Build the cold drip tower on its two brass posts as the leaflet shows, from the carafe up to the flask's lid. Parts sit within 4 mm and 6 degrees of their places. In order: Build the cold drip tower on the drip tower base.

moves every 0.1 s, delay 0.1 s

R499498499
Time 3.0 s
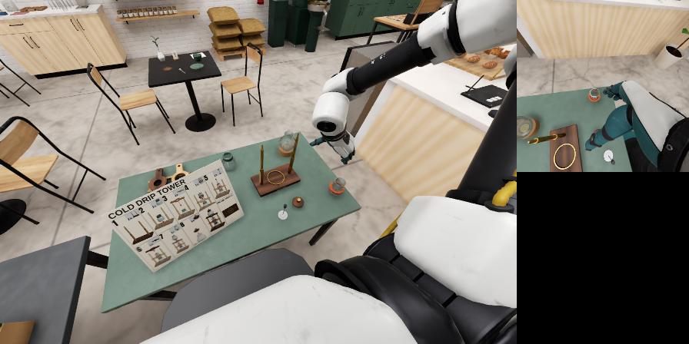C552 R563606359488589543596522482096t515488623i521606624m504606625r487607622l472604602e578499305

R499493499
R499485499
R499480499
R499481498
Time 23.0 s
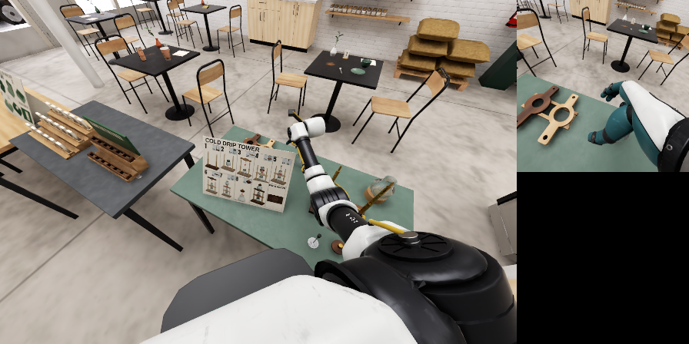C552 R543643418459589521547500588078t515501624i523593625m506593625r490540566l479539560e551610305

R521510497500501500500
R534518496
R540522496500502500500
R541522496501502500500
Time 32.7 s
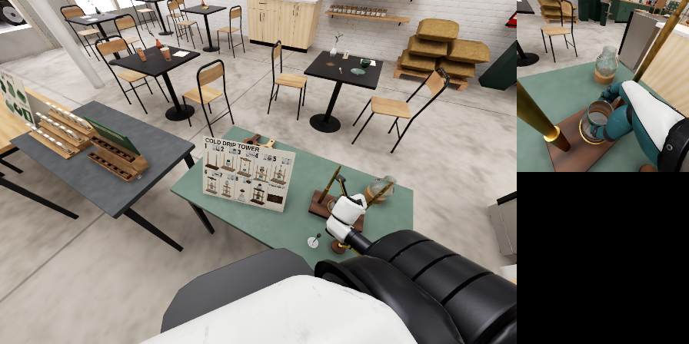C552 R595666339496589545598496517050t516513625i525578626m506577626r490543556l478542550e598607240

Rt500492499i499513499m500512499r500498506l500499504
Rt500496500i499506500m500506500r500499504l501498504
Rl500499505
Rm500499500r500498503
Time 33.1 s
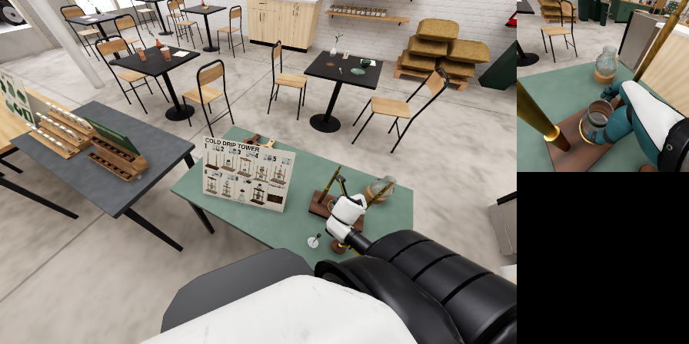C552 R595666339496589545598496517074t515503624i524592625m507591625r490541561l478540554e598607240

R499495501i500499500r500498503l500500503
R499484501r500499503l501500502
R499472505500499500500r500500502
R500463516499497500500
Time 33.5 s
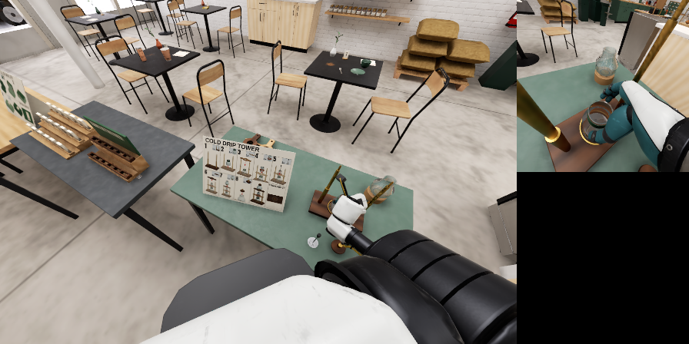C552 R595664339496589545598496517072t515503624i524590626m507590625r490539564l478539559e600605240

R501462529498495500500r500501501
R502466540497492499500r500501501
R503470547497490499500r500501501
R504472549497489499500
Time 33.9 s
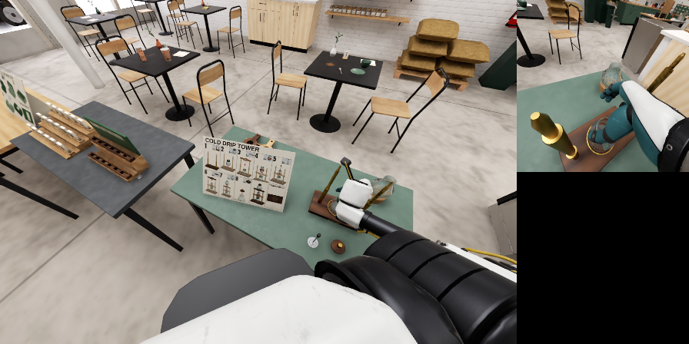C552 R595650349493590543597496524072t515503624i524590626m507590625r490540565l479539559e612589255

R505473549497488499500
R505474550496487499500
R506475550496486498500
R508477550497484498500
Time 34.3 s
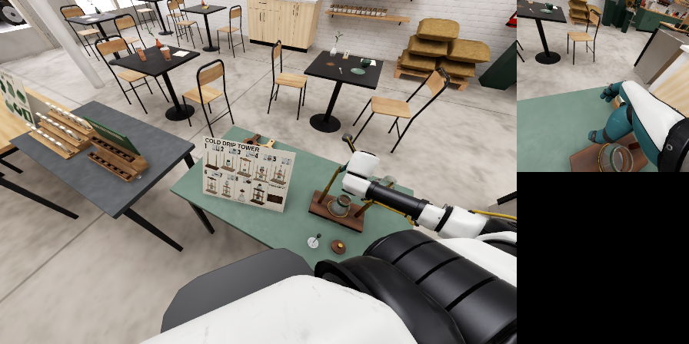C552 R598640368487592536592497539072t515503624i524590626m507590625r490540566l479539559e614581268

R509479549497483498500
R510481545497483498500
R510483542497482497500
R511487537497481497500
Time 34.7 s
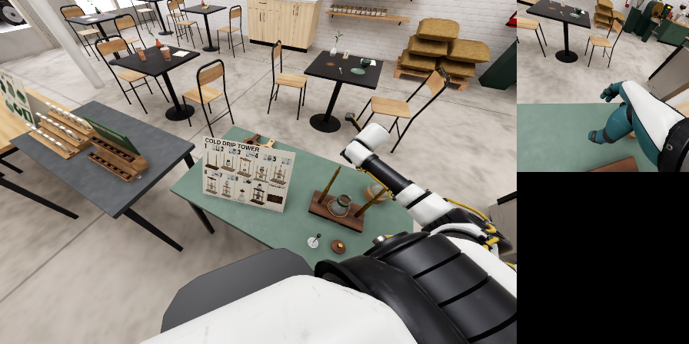C552 R602632387482594528581498559072t515503624i524590626m507590625r490540566l479539559e605591278

R511490531497482497500
R512493526498482496500
R512496520498482496500
R511499514499484497500
